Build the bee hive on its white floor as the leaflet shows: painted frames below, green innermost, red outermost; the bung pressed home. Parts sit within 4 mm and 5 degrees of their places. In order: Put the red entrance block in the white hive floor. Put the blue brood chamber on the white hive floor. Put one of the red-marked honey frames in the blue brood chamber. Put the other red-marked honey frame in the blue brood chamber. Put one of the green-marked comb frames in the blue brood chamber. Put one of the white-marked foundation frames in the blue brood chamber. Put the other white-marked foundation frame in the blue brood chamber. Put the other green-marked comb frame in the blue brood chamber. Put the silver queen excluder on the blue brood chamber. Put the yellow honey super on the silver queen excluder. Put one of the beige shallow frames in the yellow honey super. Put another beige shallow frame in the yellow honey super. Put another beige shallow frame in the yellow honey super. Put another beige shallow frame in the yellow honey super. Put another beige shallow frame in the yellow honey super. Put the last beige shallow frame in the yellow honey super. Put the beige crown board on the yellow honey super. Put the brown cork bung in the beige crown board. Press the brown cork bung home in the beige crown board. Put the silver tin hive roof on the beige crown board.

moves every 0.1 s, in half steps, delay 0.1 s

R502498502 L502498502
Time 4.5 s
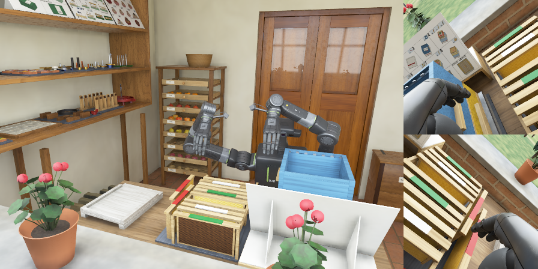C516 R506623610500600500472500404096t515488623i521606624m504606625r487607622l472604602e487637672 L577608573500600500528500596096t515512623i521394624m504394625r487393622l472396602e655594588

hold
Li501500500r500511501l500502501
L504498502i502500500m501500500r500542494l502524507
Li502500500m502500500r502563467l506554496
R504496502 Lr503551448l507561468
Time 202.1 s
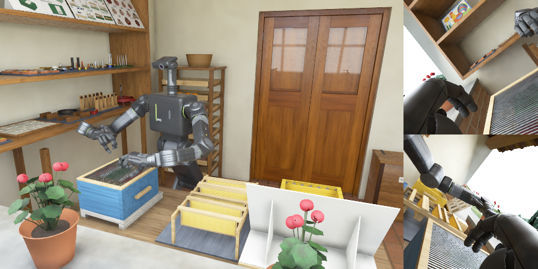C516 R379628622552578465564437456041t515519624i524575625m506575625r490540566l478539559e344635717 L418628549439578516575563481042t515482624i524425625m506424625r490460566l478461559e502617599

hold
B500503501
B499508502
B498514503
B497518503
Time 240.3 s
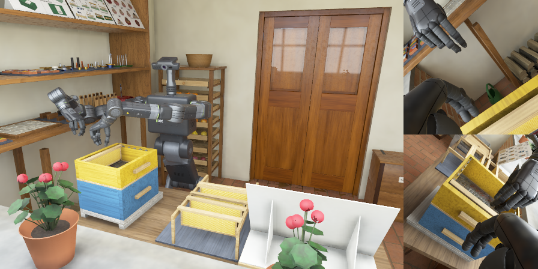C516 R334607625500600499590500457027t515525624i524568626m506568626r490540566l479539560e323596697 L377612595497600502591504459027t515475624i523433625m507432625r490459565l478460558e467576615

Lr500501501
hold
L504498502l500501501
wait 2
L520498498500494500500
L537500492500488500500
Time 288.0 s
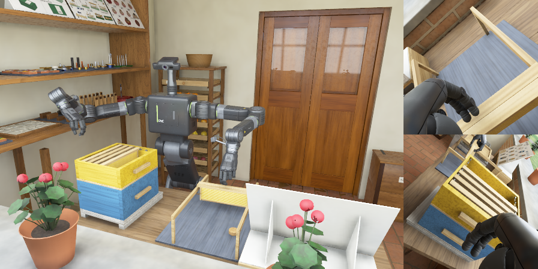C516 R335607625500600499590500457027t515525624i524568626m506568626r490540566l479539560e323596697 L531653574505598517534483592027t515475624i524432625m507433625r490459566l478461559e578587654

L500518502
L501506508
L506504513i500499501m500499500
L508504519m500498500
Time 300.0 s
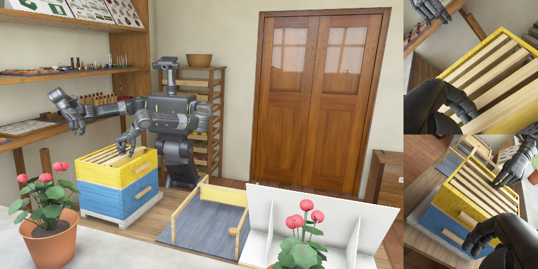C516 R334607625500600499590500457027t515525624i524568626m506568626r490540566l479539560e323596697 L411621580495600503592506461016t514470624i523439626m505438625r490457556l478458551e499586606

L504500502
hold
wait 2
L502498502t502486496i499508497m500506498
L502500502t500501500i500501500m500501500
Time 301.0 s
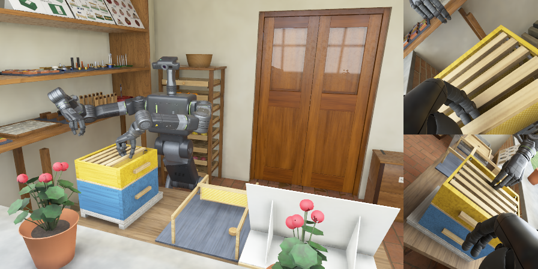C516 R334607625500600499590500457027t515525624i524568626m506568626r490540566l479539560e323596697 L411621580495600503592506461021t514472625i523437626m505436625r490457556l478458551e499586606

L504484502t501503500i500496500m500497500r500500503l500501503
L504478502t501502500r500501504
L504466502m501498500r500502507l501502506
L502458502
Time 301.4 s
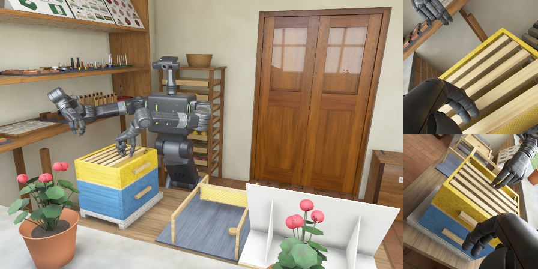C516 R334607625500600499590500457027t515525624i524568626m506568626r490540566l479539560e323596697 L411618580495600503592506461027t515475625i523433626m506433625r490458559l478459554e499583606

L502466502r500499503l500500503
Lr500500502l500500502
L504496502r500500502l500500502
Lt500499500r500501502
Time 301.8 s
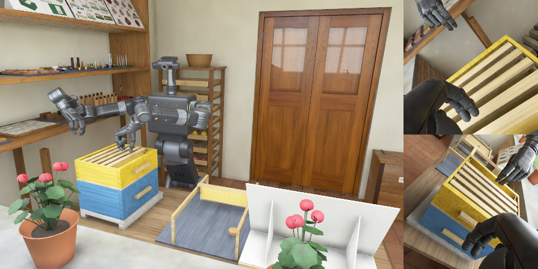C516 R334607625500600499590500457027t515525624i524568626m506568626r490540566l479539560e323596697 L411613580495600503592506461027t515475625i523432626m506432625r490459565l478460558e498581606

hold
hold
L516498500500494500500
L532498498500488500500
L562498495500476500500
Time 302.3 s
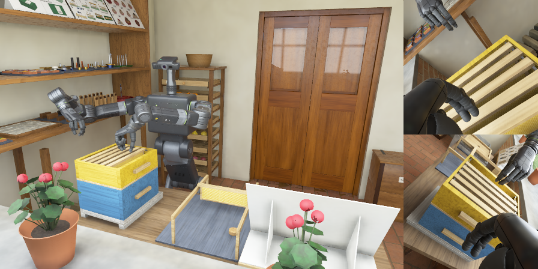C516 R334607625500600499590500457027t515525624i524568626m506568626r490540566l479539560e323596697 L412613580495600503593505463027t515474624i523432626m506432625r490459566l478460559e501581606

L586498494500468500500e603494505
L602498493500462500500e616492511
L606496494500460500500
L606496494500460500500
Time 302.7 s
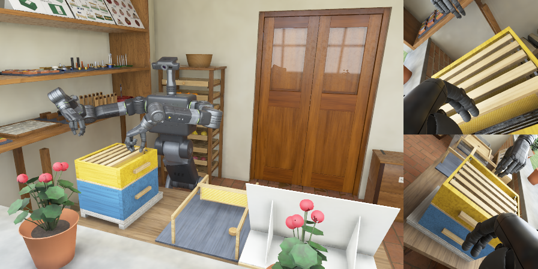C516 R335607625500600499590500457027t515525624i524568626m506568626r490540566l479539560e323596697 L428613578495600502598505483027t515474624i523432626m506432625r490459566l478460559e523580608

L608498492500458500500
L608502490500458500500
L606504492500458500500
L606516492500460500500e588500549
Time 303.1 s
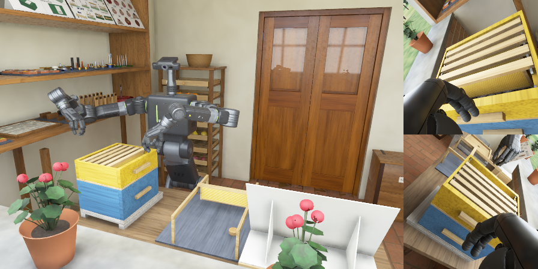C516 R334607625500600499590500457027t515525624i524568626m506568626r490540566l479539560e323596697 L448613576494600500599506511027t515474624i523432626m506432625r490459566l478460559e543581616

L606528492500460498500
L608540492500460498500
L604546493500460500500
L606548492500458500500
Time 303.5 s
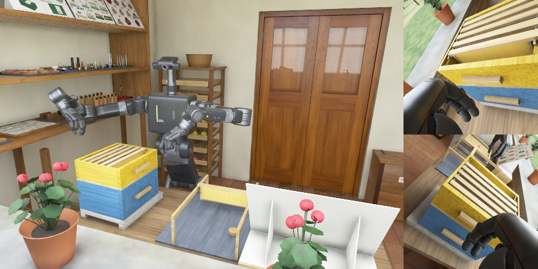C516 R335607625500600499590500457027t515525624i524568626m506568626r490540566l479539560e323596697 L469619575495600498593505537027t515474624i523432626m506432625r490459566l478460559e559583628

L606548492500458500500
L606548492500458500500
L606550492500460500500
L606550490500458498500
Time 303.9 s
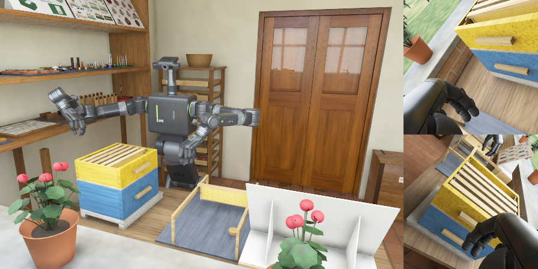C516 R335607625500600499590500457027t515525624i524568626m506568626r490540566l479539560e323596697 L489629573495600497579506562027t515474624i523432626m506432625r490459566l478460559e571586641

L606550490500458498500
L604550493500458498500
L604548493498460500500
L604548493498460500500
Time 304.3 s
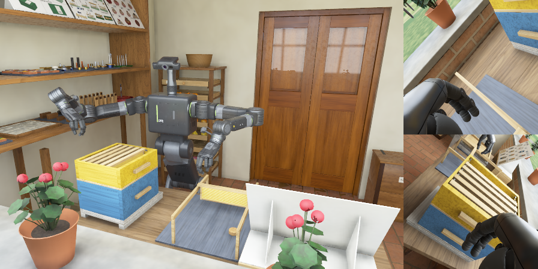C516 R335607625500600499590500457027t515525624i524568626m506568626r490540566l479539560e323596697 L509639571497600496559505581027t515474624i523432626m506432625r490459566l478460559e578587652

L600548493500460500500
L582550495500468498500
L560550495500476498500
L534540498
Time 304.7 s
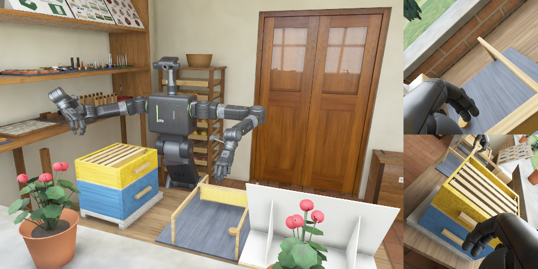C516 R335606625500600499590500457027t515525624i524568626m506568626r490540566l479539560e323596697 L527649570498600495538505592027t515474624i523432626m506432625r490459566l478460559e580587658

L514528498500494500500
hold
L498504502
L498498502
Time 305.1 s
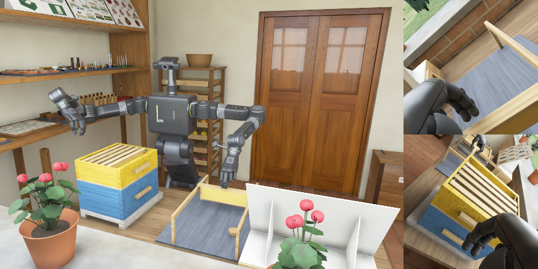C516 R335607625500600499590500457027t515525624i524568626m506568626r490540566l479539560e323596697 L530654569498600495534505594027t515474624i523432626m506432625r490459566l478460559e580587658

hold
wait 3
L496498500
hold
L496498500
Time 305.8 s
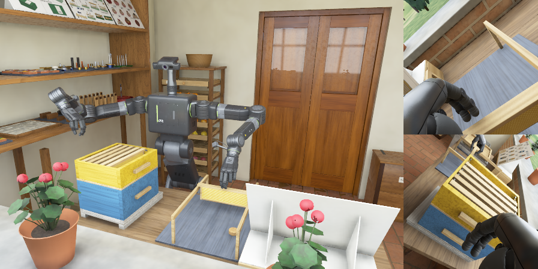C516 R335607625500600499590500457027t515525624i524568626m506568626r490540566l479539560e323596697 L529654569498600495534505594027t515474624i523432626m506432625r490459566l478460559e580587658

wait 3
L500500502
L500506502
L500512502
L498516502
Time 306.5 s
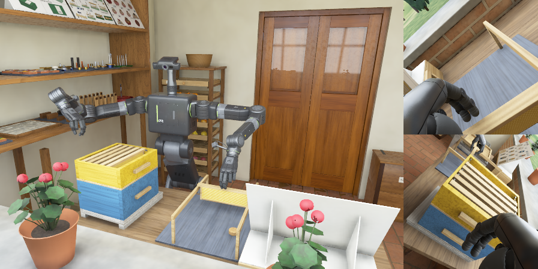C516 R335607625500600499590500457027t515525624i524568626m506568626r490540566l479539560e323596697 L529655569498600495534505594027t515474624i523432626m506432625r490459566l478460559e580587658

L498514502
L498510502
L500504502
hold
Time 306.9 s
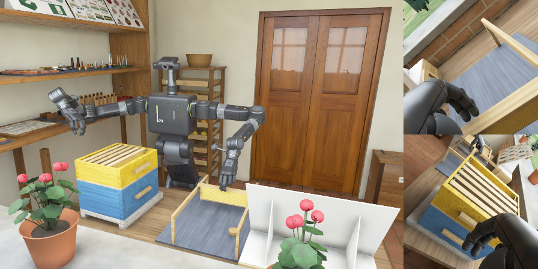C516 R335607625500600499590500457027t515525624i524568626m506568626r490540566l479539560e323596697 L529658569498600495534505594027t515474624i523432626m506432625r490459566l478460559e580587657

hold
Lt500497500i500504500m500503500
Lt500495500i500506500m500505500
Lt500495500i500506500m500505500
Lt500495500m500505500
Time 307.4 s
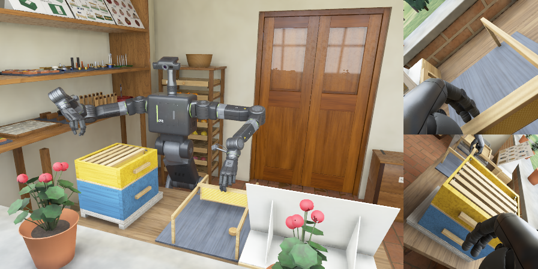C516 R335607625500600499590500457027t515525624i524568626m506568626r490540566l479539560e323596697 L529658569498600495534505594020t515471625i523436626m506435625r490459566l478460559e580587657

Lt500498499m500501499
Lt501488497i499507498m500505498r500500499l500500499
Lt502477492i499512496m499509496r500500497l500500498
Lt503470488i498515494m499513494l501500497
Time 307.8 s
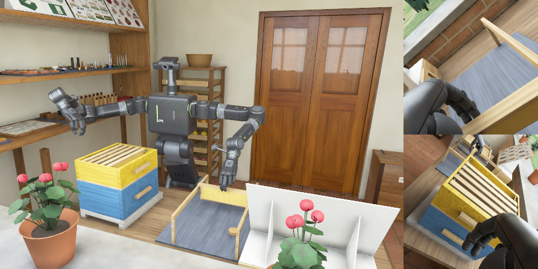C516 R335607625500600499590500457027t515525624i524568626m506568626r490540566l479539560e323596697 L529658570498600495534505594017t515470625i524438626m507437625r490459564l478460558e580587657

Lr500500497
Li497515494m499514494r500500497l501499498
Lt504472489l500500498
Lr500500497l500500498
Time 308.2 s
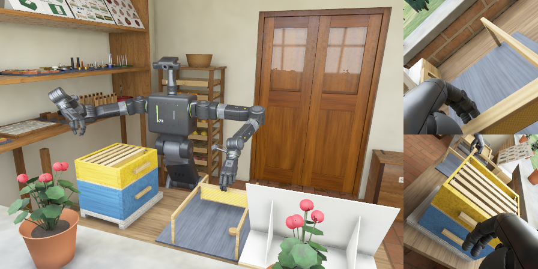C516 R335607625500600499590500457027t515525624i524568626m506568626r490540566l479539560e323596697 L529658569498600495534505594016t514469624i523438625m506437625r490459561l479460555e580587657

hold
Lr500499497l500499498
L500496502
L500492502
L500478502r499499498l500499498
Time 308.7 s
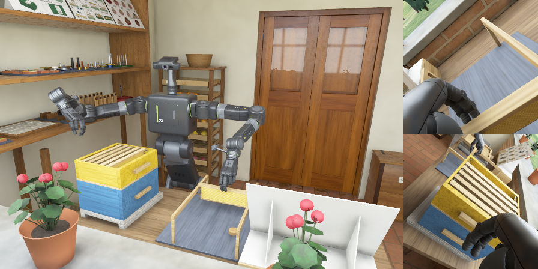C516 R335607625500600499590500457027t515525624i524568626m506568626r490540566l479539560e323596697 L529658570498600495534505594016t514469624i523438625m506438625r490459557l479459553e580587657

L498458502
L498434502
L498412502
L494398503500502500500
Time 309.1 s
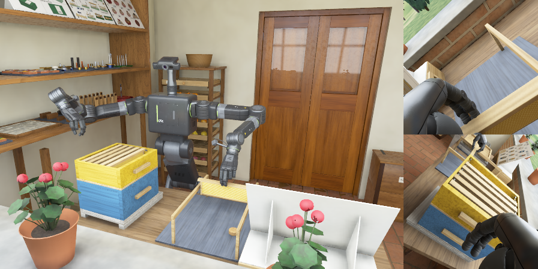C516 R335607625500600499590500457027t515525624i524568626m506568626r490540566l479539560e323596697 L529647569498600495534505594016t514469624i523438625m506438625r490458556l478458551e581586659

L486392504500506500500
L466396504500514500500
L444406506500522500500
L424416506500530500500
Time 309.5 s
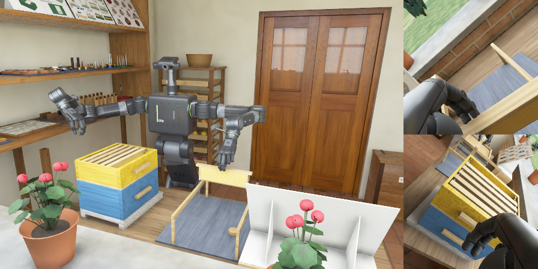C516 R335607625500600499590500457027t515525624i524568626m506568626r490540566l479539560e323596697 L524628570498600495541505591016t514469624i523438625m506438625r490458556l478458551e580585658

L412422508500536500500
Re498500500 L406428508500540500500e471488441
L402430509500542500500
L400426509500542500500
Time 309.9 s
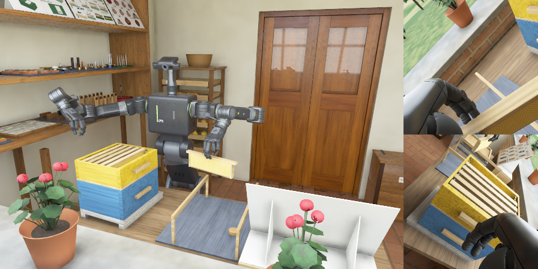C516 R335607625500600499590500457027t515525624i524568626m506568626r490540566l479539560e323596697 L506614571497600495563505578016t514469624i523438625m506438625r490458556l478458551e575584647

L402428509500542500500
L402430509500542500500
L404434509500540500500
L404440509500540500500
